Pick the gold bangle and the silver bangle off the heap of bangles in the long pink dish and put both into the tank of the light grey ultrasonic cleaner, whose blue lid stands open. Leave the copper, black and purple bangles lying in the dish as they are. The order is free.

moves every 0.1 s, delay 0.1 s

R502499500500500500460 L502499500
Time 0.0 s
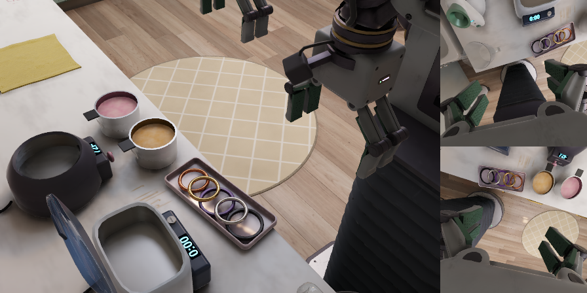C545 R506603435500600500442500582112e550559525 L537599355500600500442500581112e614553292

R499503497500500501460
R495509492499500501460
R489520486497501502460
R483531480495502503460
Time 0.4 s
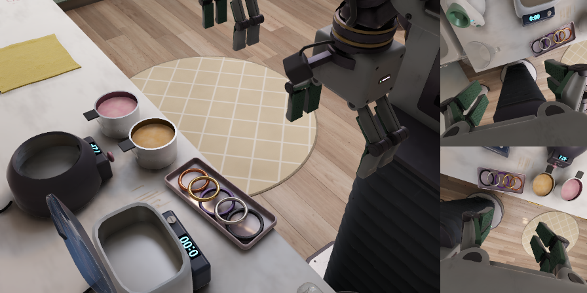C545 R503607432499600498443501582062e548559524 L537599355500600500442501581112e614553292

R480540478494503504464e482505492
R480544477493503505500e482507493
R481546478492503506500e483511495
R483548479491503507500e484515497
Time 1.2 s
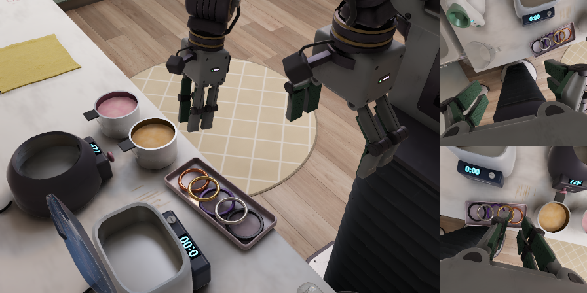C545 R488648416483596478449510585026e534569520 L537599355500600500442501581112e614553292

R494553491493503505500
R496551494495502504500
R499542497497501503500
R500531499
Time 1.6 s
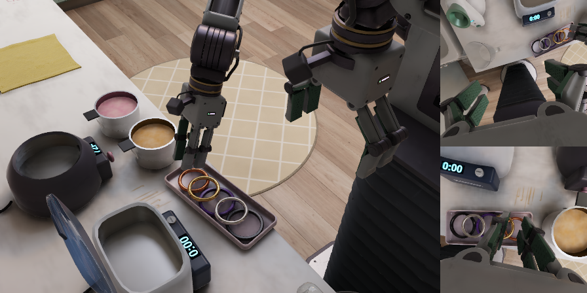C545 R485670413478593472451514586026e528579519 L537599355500600500442501581112e614553292

R501517500
hold
R502499501
hold
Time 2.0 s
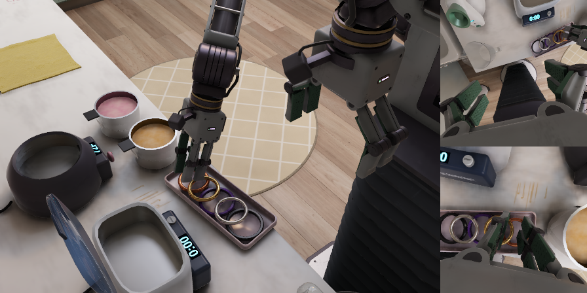C545 R485675413477593472451514586026e527583519 L537599355500600500442501581112e614553292

hold
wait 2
R502497501
R503496501
hold
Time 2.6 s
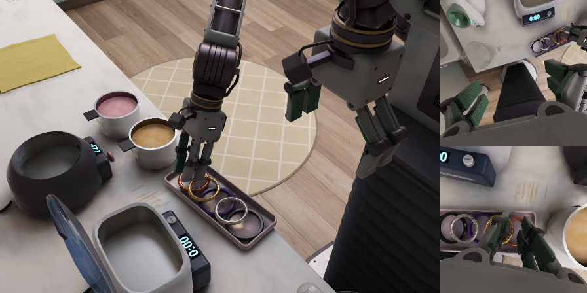C545 R485674413477593472451514586026e527582519 L537599355500600500442501581112e614553292

R502498500
hold
hold
R501502501
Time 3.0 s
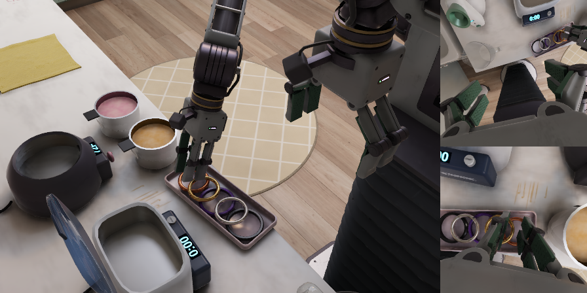C545 R486674413477593472451514586026e527582519 L537599355500600500442501581112e614553292

R502507501
R502510502
R502509502
R502506501
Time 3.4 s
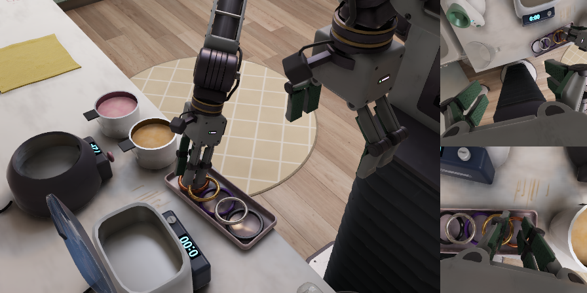C545 R486679414477593472451514586026e526585519 L537599355500600500442501581112e614553292

R501503500
hold
R502499501
R502498501500500500474
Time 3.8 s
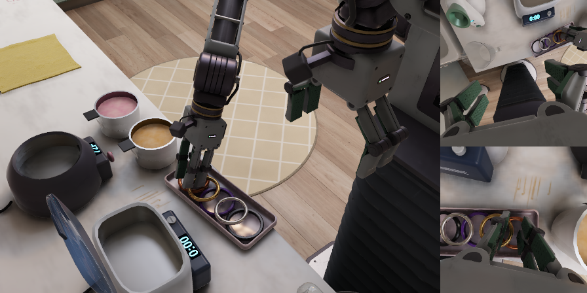C545 R485680413477593472451514586026e526586519 L537599355500600500442501581112e614553292

hold
hold
hold
hold
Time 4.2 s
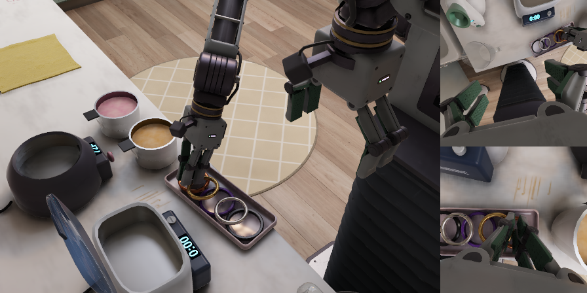C545 R485680413477593472451514586007e526586519 L537599355500600500442501581112e614553292

hold
R502498501
R502495501
R502490501
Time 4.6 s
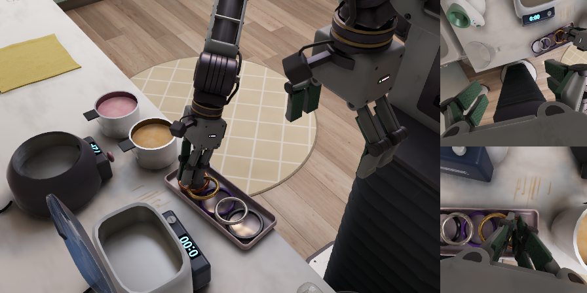C545 R486680413477593472451514586007e526586519 L537599355500600500442501581112e614553292

R502483501
R502478501
R502478500
R501482500
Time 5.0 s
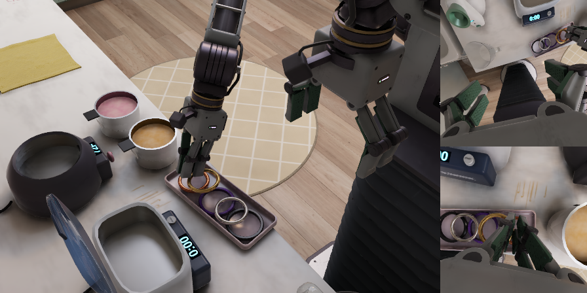C545 R486672413477593472451514586007e528580519 L537599355500600500442501581112e614553292

R501490501
R501495501
hold
hold
R501489497
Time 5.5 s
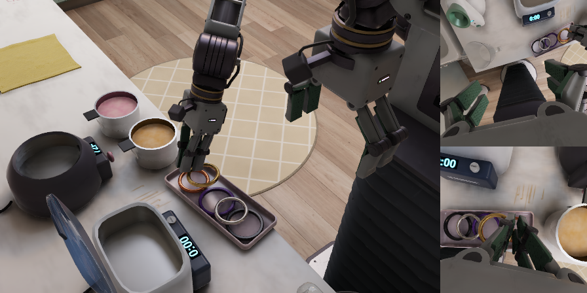C545 R485670414477593472451514586007e528579519 L537599355500600500442501581112e614553292

R499479493500500501500e498493495
R496468486501499501500e494482487
R494462480501499501500e491477481
R492464474501499501500
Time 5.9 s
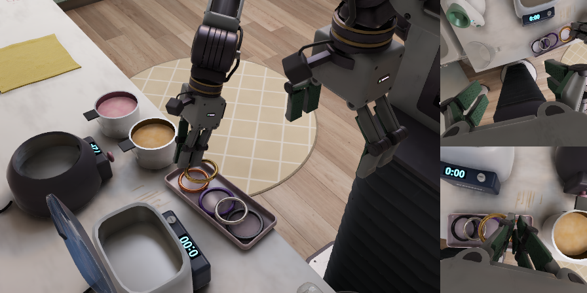C545 R484660409476593472450513586007e527572515 L537599355500600499442501581112e614553292

R491470470501499501500
R489475468501499501500
R487480462501499501500
R485485455502498502500
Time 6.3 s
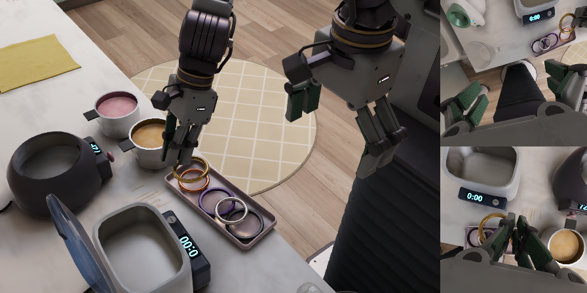C545 R479649397476594475449510586007e521559499 L537599355500600499442501581112e614553292

R484491450
R482496447501499502500
R481501447501499501500
R482505448500499501500
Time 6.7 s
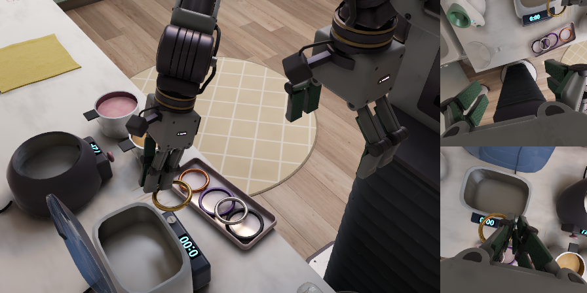C545 R471647375475594478447506585007e514552473 L537599355500600499442501581112e614553292

R485514457e483516455
R489525469e481529469
R493534484e483529480
R497539495e488522485
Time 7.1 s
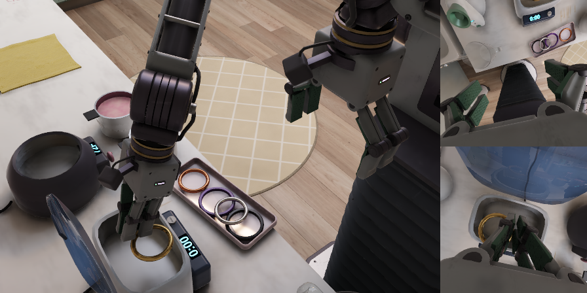C545 R465655358475594478447506585007e507561459 L537599355500600500442501581112e614553292

R499532501e493514488
R500523503500500501500e495511491
R500511502
hold
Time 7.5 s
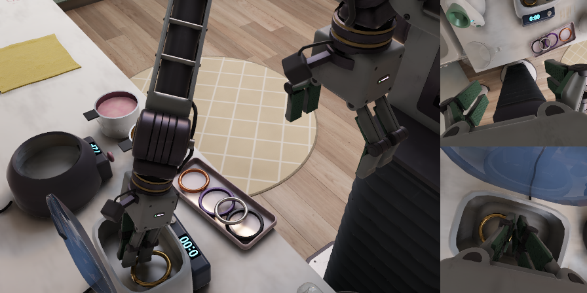C545 R464668357474594477447506584007e505565456 L537599355500600500442501581112e614553292

hold
R501498501
R501498501500500500519
hold
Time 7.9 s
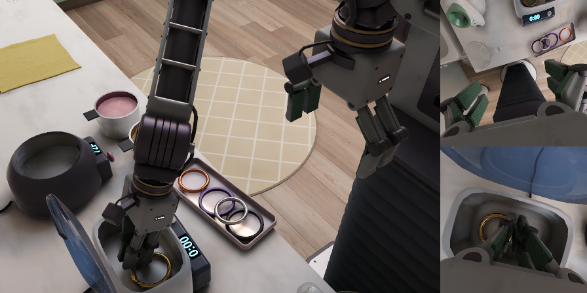C545 R464668358474594477447506584007e505565456 L537599355500600500442501581112e614553292

hold
hold
hold
R502491500
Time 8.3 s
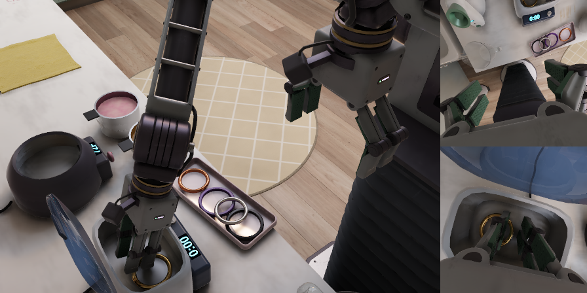C545 R464668358474594477447506584026e505565456 L537599355500600500442501581112e614553292

R502482500
R504469501
R508461504
R518460510501498501500
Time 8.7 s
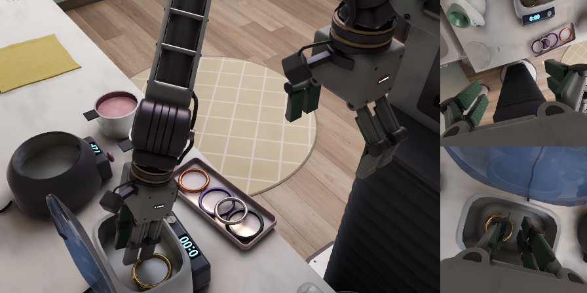C545 R465657359474594477447506584026e507560460 L537599355500600500442501581112e614553292

R530468516502496502500
R539480522503493503500e510489526
R545490526503490503500
R547498528504488503500
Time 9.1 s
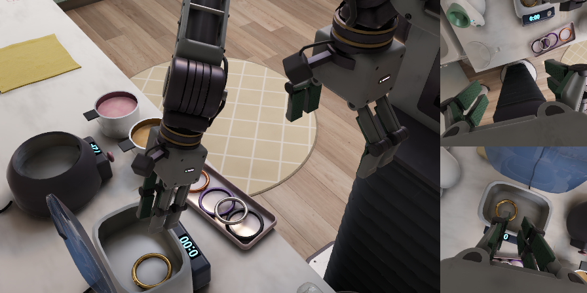C545 R480648367473593477439501579026e512555472 L537599355500600500442500581112e614553292

R547502528505487504500
R546509527506486504500
R545515526505486504500
R541525523505486504500e500504508
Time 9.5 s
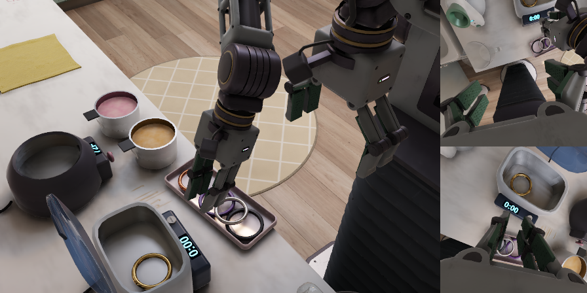C545 R499651378471593477424493565026e516553481 L537599355500600500442501581112e614553292

R535534520504488504500e495507498
R527541515503491502500e490508488
R519541511502494501500e488510483
R512535507e488512482
